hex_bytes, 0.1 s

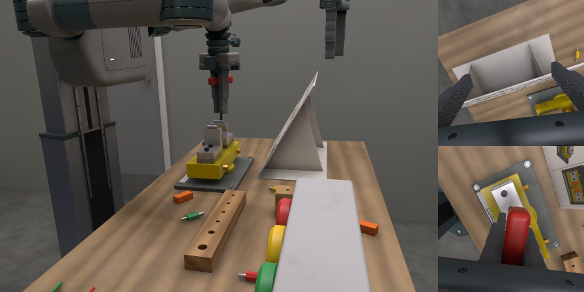R -3 200 1111, 0 100 1, 68 0 -74, 17. L 329 48 1089, 0 100 0, -46 0 -89, 128. Base. Camera 387, -1 27 96, 100 4 0

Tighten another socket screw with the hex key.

8007F681A8007FF882FFF800800800800800800000800800800
